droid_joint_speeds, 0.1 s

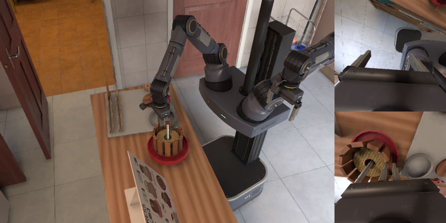R joints -26 50 -7 85 -16 54 34, 507 -34 152, 0 0 -100, -4 -100 0, 10. L joints -4 -33 -10 110 -25 100 -9, 180 360 404, 0 0 -100, 0 -100 0, 110. Torso joints 530. Base. Camera 1014 874 1233, -37 -62 -69, -85 52 0

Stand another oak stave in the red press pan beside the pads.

[0.00, 0.03, -0.01, 0.03, -0.01, -0.07, 0.01, 1.00, 0.00, 0.00, 0.00, 0.00, 0.00, 0.00, 0.00, 0.00, 0.000, 0.000, 0.000, 0.00]
